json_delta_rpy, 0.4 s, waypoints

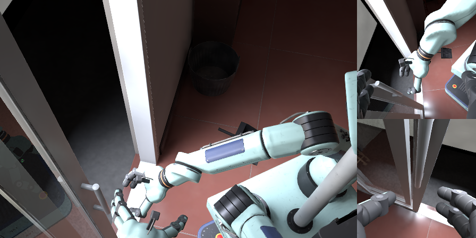R 261 507 1079, 25 62 -74, 93 -37 0, 72, tips 0 -48 177, 15 46 178, -15 47 178. L 114 486 1317, 66 -34 -67, -62 -75 -23, 152, tips 0 92 177, 15 -91 178, -15 -91 178. Camera -208 554 2275, 48 -23 -85, -43 -90 0

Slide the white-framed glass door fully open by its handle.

{"done": true}
